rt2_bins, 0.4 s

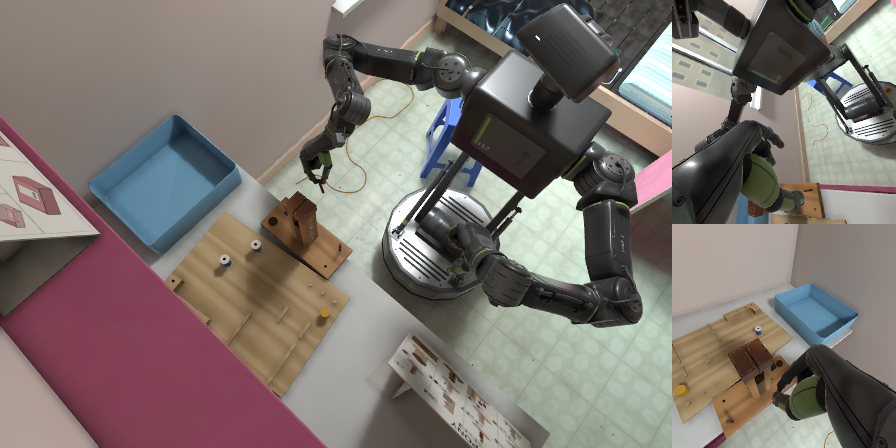R 453 -318 269, 28 38 -88, 55 -81 -18, 0, tips 16 36 124, 16 55 125, 6 45 63, -10 42 56, -22 42 51. L 422 66 380, 16 -31 -94, 90 44 1, 46, tips 15 -5 124, 15 -88 125, 7 -43 74, -10 -40 66, -21 -39 59. Base. Camera 806 50 1261, -27 -23 -93, -67 75 1

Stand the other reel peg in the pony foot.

0 123 181 91 115 122 128 255 128 128 128 128 128 128 128 128 128 128 128 128 128 128 128 128 128 128 128 128 128 133 128 128 128 128 128 128 128 128 128 128 128 128 128 128 128 128 128 128
